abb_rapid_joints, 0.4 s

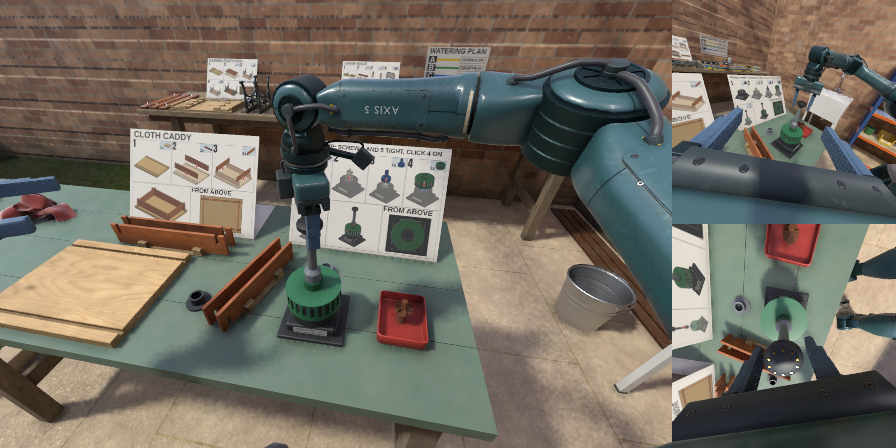R joints 108 16 -103 78 -71 86 146, 508 -45 1042, 0 0 -100, -100 -6 0, 56. L joints 35 53 -3 82 -49 82 -60, 504 316 1142, 28 -96 -7, -96 -29 2, 110. Torso joints 396. Base. Camera 115 -16 1339, 80 -15 -59, -19 -98 0
T_ROB_R: MoveAbsJ [108.3,15.9,-102.8,78.1,-71.3,86.2,146.3], vmax, fine, tool0;
T_ROB_R: g_MoveTo 56.4;
T_ROB_L: MoveAbsJ [35.5,52.6,-3.2,81.7,-48.8,82.0,-60.2], vmax, fine, tool0;
T_ROB_L: g_MoveTo 110.0;
Set_torso [395.7];
Set_base [0.0,0.0,0.0];

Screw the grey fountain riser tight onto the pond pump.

T_ROB_R: MoveAbsJ [108.5,15.9,-102.6,78.0,-71.1,86.5,146.3], vmax, fine, tool0;
T_ROB_R: g_MoveTo 66.0;
Set_base [0.1,0.0,0.0];
